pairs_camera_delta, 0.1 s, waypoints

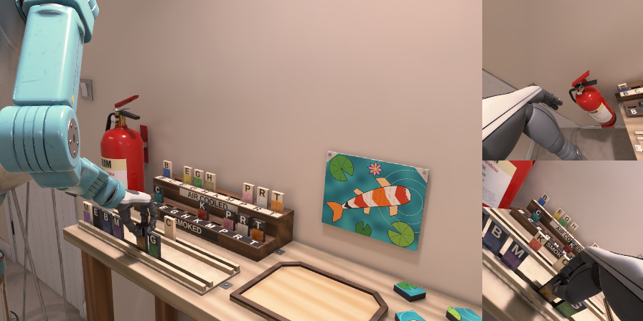R -245 173 980, 10 91 41, 62 -38 69, 4, tips 15 37 124, 21 55 126, 4 56 125. L -502 -262 1126, -3 97 25, -9 25 -96, 96, tips 15 12 123, 21 -106 124, 4 -106 125. Base. Camera 489, 3 -97 -26

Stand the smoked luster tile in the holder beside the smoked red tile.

R: position x=+1 y=-39 z=-10 rotation rx=+0.1 ry=+0.4 rz=+0.1 grip=-4 thumb thumb_x=+2 thumb_y=+17 thumb_z=-6 index index_x=+0 index_y=-12 index_z=-5 middle middle_x=+0 middle_y=-5 middle_z=-2 | L: position x=+0 y=+1 z=+0 | base forward=+0 left=+0 turn_left=+0.0
